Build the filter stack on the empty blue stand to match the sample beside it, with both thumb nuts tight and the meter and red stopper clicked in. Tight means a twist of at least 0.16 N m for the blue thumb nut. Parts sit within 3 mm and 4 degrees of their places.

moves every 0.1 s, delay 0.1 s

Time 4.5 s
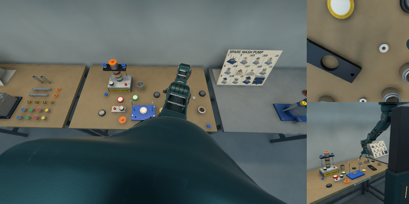C563 R545691357500600500528500596148t500416653i573542653m427542653e531608316

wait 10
R500502500501499501500t500506500i495497500m505497500
R500504500503497501500t500512500i490494500m510494500
R500506502505493502500t500511500i490494500m510494500
R499508504506490503500t500509500i491495500m509495500
R498509505508488503500t500506500i491495500m509495500
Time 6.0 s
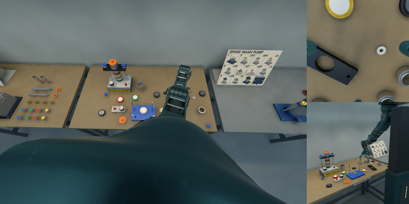C563 R545693357497600505521495598128t500427653i563536653m437536653e531612313

R498509504509486503500t500505500i491495500m509495500
R498508503509485503500t500505500i491495500m509495500
R497507501509485502500t500507500i491495500m509495500
R497507499509484502500t500508500i490495500m510495500
R497506498508484502500t500508500i490494500m510494500
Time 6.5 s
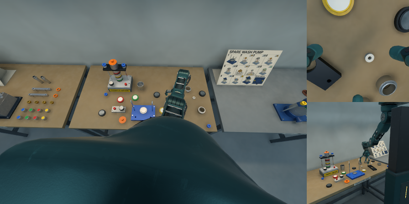C563 R543697359488597520495480598102t500437653i550529653m450529653e529620306

R497504497507484501500t500508500i492495500m508495500
R496504496507484501500t500508500i496498500m504498500
R496503493507484500500t500508500i497499500m503499500
R496502491507483500500t500508500
R497501490506483499500t500507499i487492497m513492497
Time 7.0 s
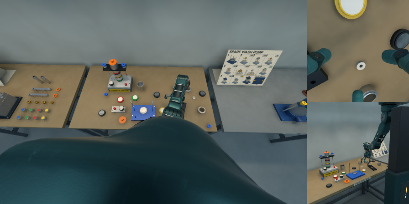C563 R541699357479594527466467588080t500449653i541524653m459524653e526629296

R497500489505483499500t500501500i499500500m501500500
R497500488505483499500t500501500
R496499486505483498500
R497498484504483497500
R497497483504483497500
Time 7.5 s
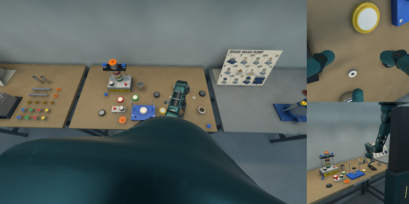C563 R539699350472592528439460568075t500454653i539523653m461523653e522636285

R498497482503483497500
R498496481502483496500
R499495479502483495500
R499495478502483495500
R500494477501483495500
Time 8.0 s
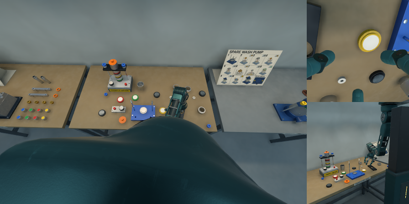C563 R538697339470593523417463542075t500454653i540523653m460523653e518642273

R501493476501484494500
R501492476500484493500
R502491475499484493500
R502490474499484493500
R503489473499484493500
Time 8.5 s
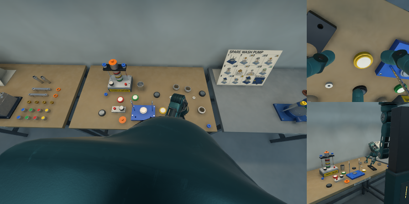C563 R539692325476596515404474514075t500454653i540523653m460523653e513645260

R504488472498484492500
R505486472497484491500
R504485471497485491500
R505484472497486491500
R505484474497487491500
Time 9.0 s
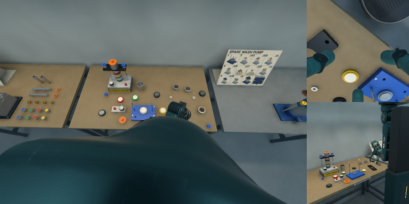C563 R542685309489599505402490485075t500454653i540523653m460523653e508646247

R505486478497489492500
R504490484497493495500
R502494490498496497500
R501498496
hold
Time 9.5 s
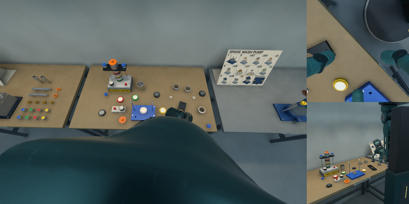C563 R544679300500600500404500470075t500454653i540523653m460523653e504645238

hold
R488497505500497500500t500503500i497498500m503498500
R475493511500493500500t500505500i495497500m505497500
R463490517500490500500t500505500
R454489521501488500500t500506500i495497500m505497500
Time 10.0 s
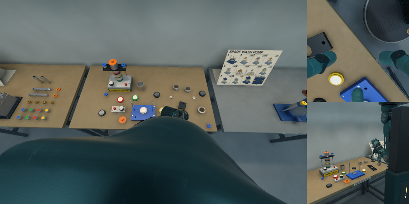C563 R537677303500600500407500464069t500457653i537521653m463521653e505645238

R451489522501486501500t500504499i495497499m505497499
R450489522501485501500t500516495i480489493m520489493
R450489522501485501500t500505499i494497498m506497498
R450489522500485501500t500498501i503502501m497502501
R450489523500484501500
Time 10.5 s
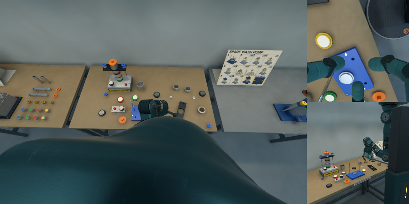C563 R510671315501600502420502440040t500469650i524514650m476514650e509646246

R450489523501484501500
R450489522501484501500
R450490522500484501500
R451491522500485500500
R450493523501485500500
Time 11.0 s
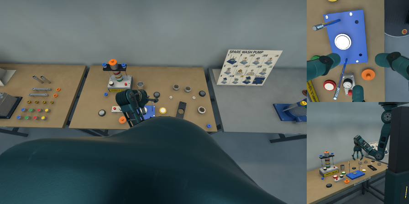C563 R483665327500600502441502419058t500462652i532519652m468519652e501645262

R450499522501486501500
R450505520501487501500
R452515518501488501500
R456526517501489501500
R464537514501490501500
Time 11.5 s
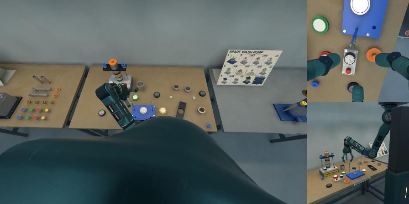C563 R456669338500600503463503407058t500462652i532519652m468519652e488640273

R471544511502491501500
R478549508502492500500
R482550506501493500500
R487543504501495501500
R492534503502496501500
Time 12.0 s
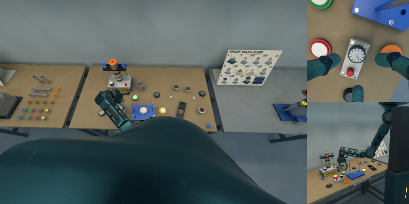C563 R442693343500600504478504403058t500462652i532519652m468519652e483638275

R497519502
hold
hold
R502500500500500501500
hold
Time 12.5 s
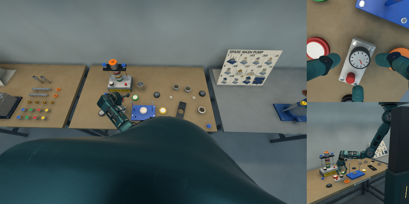C563 R440700344499600506481506402058t500462652i532519652m468519652e482637275

hold
R500507499t500503500i498499500m502499500
R501515498t500504499i495497499m505497499
R501521498t500515495i481489493m519489493
R501523498t500503499i496498499m504498499
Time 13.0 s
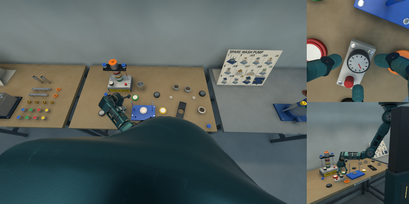C563 R441704343499600506481505402051t500466652i529517652m471517652e483637275

R501517499t500498501i503502501m497502501
R500509500t500493503i510506504m490506504
R500505501t500496502
Ri502501501m498501501
hold
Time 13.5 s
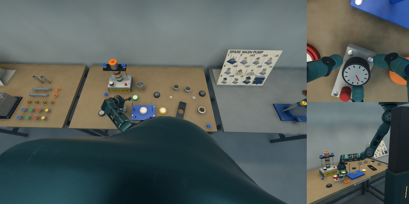C563 R441711343499600506481505402052t500466653i530517653m470517652e482637276

hold
Rt500503500i497498500m503499500
Rt500506500i495497500m505497500
hold
Rt500506500i495497500m505497500
Rt500506500i495497500m505497500
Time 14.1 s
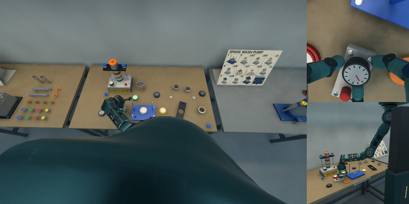C563 R441711343499600506481505402043t500470653i526515653m474515653e482637276

Rt500506500i495497500m505497500
Rt500500499i495497500m501500500
Rt500508497i492495496m509495496
Rt500520491i477487487m523486487
Rt500530485i467481477m534480477
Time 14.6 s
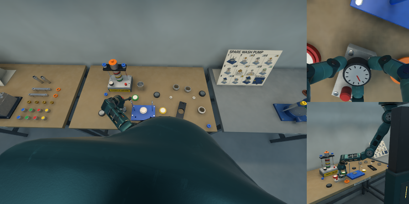C563 R441711343499600506481505402036t500473653i522513653m477513653e482637276

R500499500
R500497500
R500495499i468481478m534480477
R500493499t500529485i467481477m534480476
R500490499t500530484i466481476m535480475
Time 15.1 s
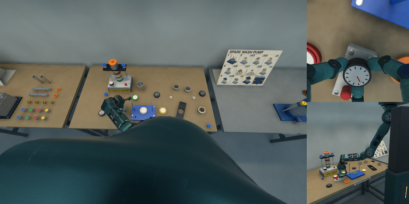C563 R441710343499600506481506402033t500475652i521512652m478513652e482637276

R499482496500499500500i466480475
R499474492500497499500t500531483i465480474m536479474
R502470484500497499500m537478473
R508470477500498500500i464480474
R517478469
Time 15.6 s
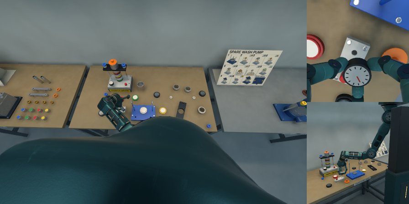C563 R441699339499600506484506402033t500475652i521512652m478513652e485639271

R525487464
R532496462499502500500
R536504465499503500500
R536511475500503500500
R534515487
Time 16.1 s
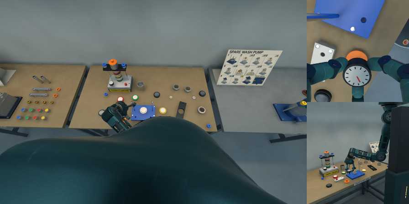C563 R455693321498600506482506402032t500475652i521512652m478513652e501645255

R529516501499502499500
R523517512
R512515521500500500500
R504512524500499500500
R501506516
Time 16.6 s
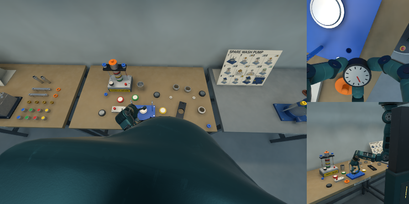C563 R469701322499600506480505402032t500475652i521512652m478513652e507646250

hold
hold
R500500499501500500500
R500500499
hold
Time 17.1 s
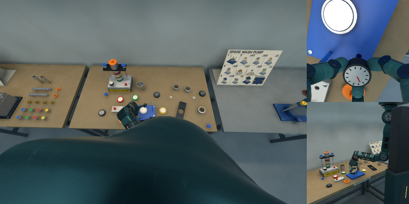C563 R469703327499600506480506402032t500475652i521512652m478513652e505646253

R500500500
R500504500
R501508500
R501510500
R500512500499500501500
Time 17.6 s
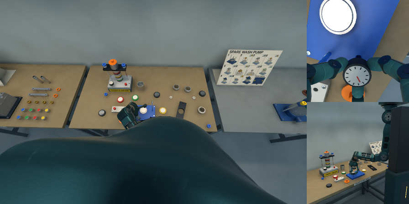C563 R469705326499600506480506402032t500475652i521512652m478513652e505646252

R500512500
R500510500
R500508499
R500505499
Rm536478473
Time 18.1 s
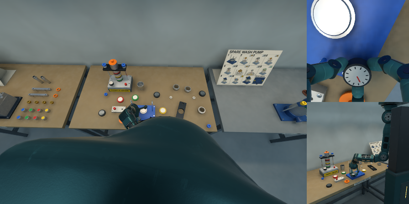C563 R469711326498600505480505402032t500475652i521512652m478513652e505646253

R500502499m536478473
Rm536478473
Rm536478473
Rm536478473
R500503499m536477473
R500505499m536477473
R500507499m536477473
R500510499m536477473
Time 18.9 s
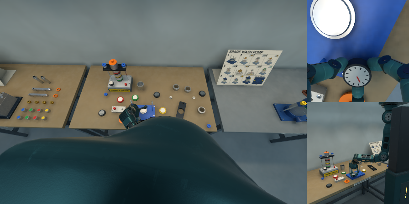C563 R469711327498600505480505402032t500475652i521512652m478513652e505646253

R500511499m536477473
R500512499
hold
hold
R500509499
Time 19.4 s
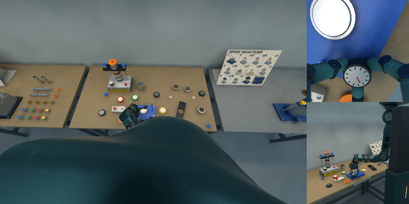C563 R469711328498600506480506402032t500475652i521512651m478512651e504646254

R500507499
R500504499
R500500499
R499498499
R499497499
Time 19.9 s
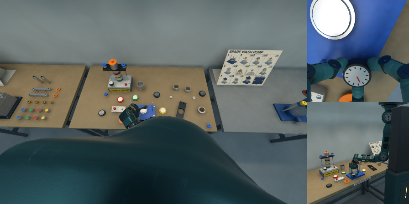C563 R469711326498600505480505402032t500475652i521512651m478512652e505646253

hold
R500497499
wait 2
Rt500517493i480488490m521488490
Rt500499500i499500500m501500500
Ri501500500m499500500
R499497499t500499500i501501500m499501500
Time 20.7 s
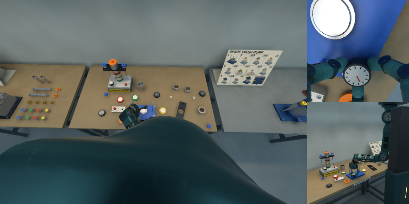C563 R469711326498600505480504402034t500474652i521512652m478513652e505646253

Rt500499499i501501499m499501499
Rt500499499i501501499m498501499
R500500500t500492500i508505500m493504500
Rt500491500
Rt500493500
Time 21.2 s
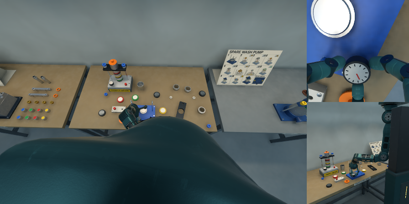C563 R469710326498600505480505402042t500469652i525514652m474515652e505646253

Rt500498500m497502500
hold
Rt500501500
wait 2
R501493498500499500500
R501483494500498500500
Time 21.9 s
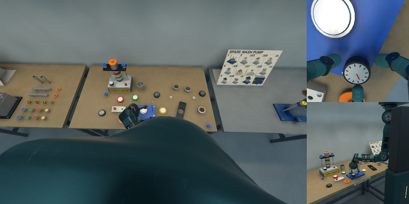C563 R469710326498600505480505402056t500463652i531518652m469518652e505646253

R499476488500497500500
R496475481500496500500
R491477479500493500500
R483479483500491500500
R475483492499490500500
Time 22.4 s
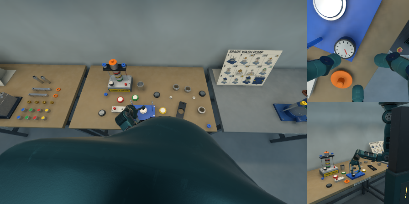C563 R466697318498600506490505401056t500464652i531518652m469518652e509646248

R467487502499489500500
R462493512500488500500
R459498520500487500500
R458503526500488500500
R459507532500489501500
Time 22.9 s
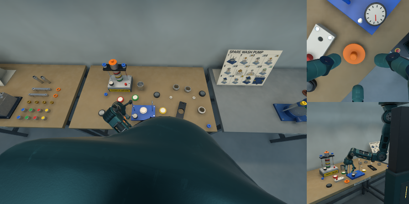C563 R447693323498600505512505401056t500464652i531518652m469518652e500645256

R462512535500489501500
R466517536500490501500
R472518532501492501500
R478516526501493501500
R487511517501495501500
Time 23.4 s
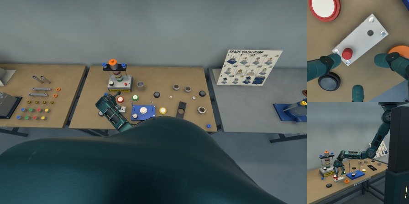C563 R428701340497600504530505405056t500464652i531518652m469518652e483638273

R495505508
hold
hold
hold
hold
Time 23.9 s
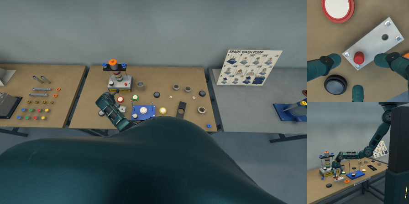C563 R425703344496600504533505406056t500464652i531518652m469518652e479635278

R501507500t500503500i498499500m502499500
R501514499t500508500i493496500m507496500
R501519499t500512500i490494500m510494500
R501521500t500509497i489493496m511494496
R501516500t500501500i499499500m501500500
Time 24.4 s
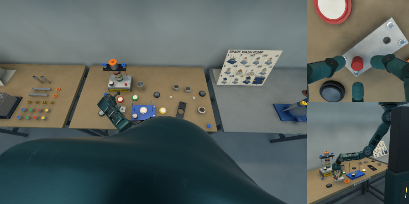C563 R426709343496600504533505406039t500473652i524514652m476514652e479635278

R500508500t500501501i499499501m502499501
R500503500t500512496i486492494m514492494
Rt500500501i500500501m500500501
Rt500505498i493496497m506496497
Rt500494503i507504504m493504504
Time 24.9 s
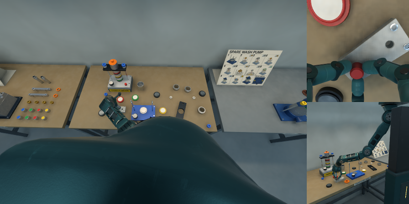C563 R426713343496600504533506406022t500479651i516509650m484509650e478634280

Rt500500501i501501502m498501502
Rt500502501i500500502m500500502
Ri497498501m503498501
R500501500t500504500i496498500m504498500
Rt500504500i496498500m504498500
Rt500504500i496498500m505497500
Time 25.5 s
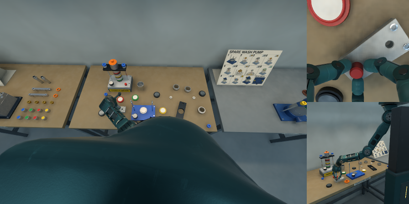C563 R426713343496600504533506406021t500480652i516509652m483510653e478634280

Rt500499500i496498500
Rt500501500i499500500m501499500
Rt500512494i486492491m514492491
Rt500525486i473484479m527484479
R500500500t500531480i465480469m535480469
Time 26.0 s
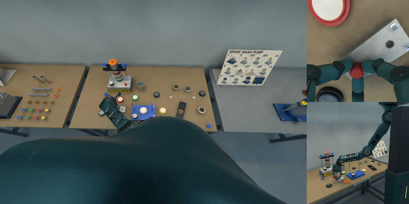C563 R426713343496600504533506406016t500482652i513507652m486508653e478634280

R500498500i466480471
R500495500i467481472m534480471
R500493500t500529482
R501490499
R504482496500502500500
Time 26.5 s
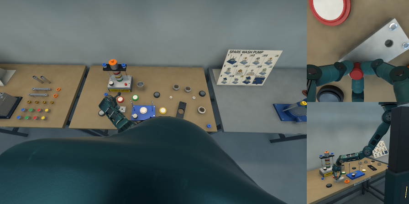C563 R426711343496600504533506406013t500484651i511507651m487507651e478634279

R508474492500505500500
R516470484500507499500
R524470477500509499500
R531475472499512500500
R537482470499514500500
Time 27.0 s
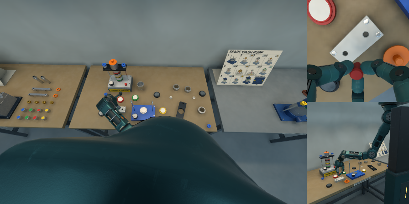C563 R433697337496600505523506403013t500484651i511507651m487507651e486640270

R542489470499516499500
R545495471499518499500
R548500474499519499500
R551505478500519499500
R552509484500519499500
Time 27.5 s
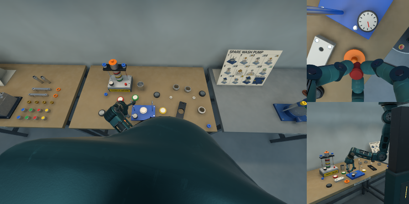C563 R456692321498600505493505400013t500484651i511507651m487507651e502646254

R553512490499519500500
R552514497499519500500
R551515503500520499500
R546515510501519499500
R539514515501518499500
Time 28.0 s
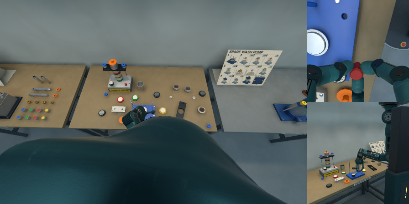C563 R484698317499600505457504410013t500484651i511507651m487507651e512646242

R529513519500517499500
R520511520500514499500
R510506514501508499500
R503501505
Ri468480472m533479470
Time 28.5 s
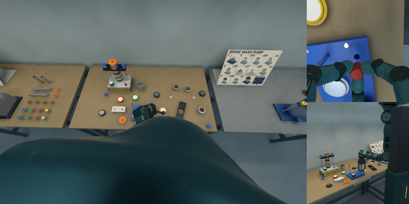C563 R499704325501600506435505425013t500484651i511507651m487507651e509646246

Ri468480472m533479470
Ri468480472m533479470
Ri468480473m533479471
R500503501i468480473m533479471
R500507500i468480473m533479471
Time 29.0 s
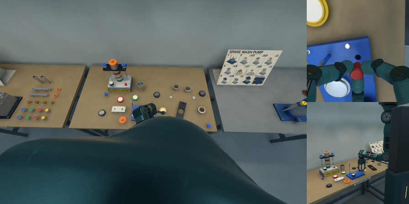C563 R499704326501600506435506425013t500484651i511507651m487507651e509646247

R501510500i468480472m533479470
R501513500i468480472m533479470
R500514500i468480473m533479471
R500512500i468480473m533479471
R500509500i468480473m533479471
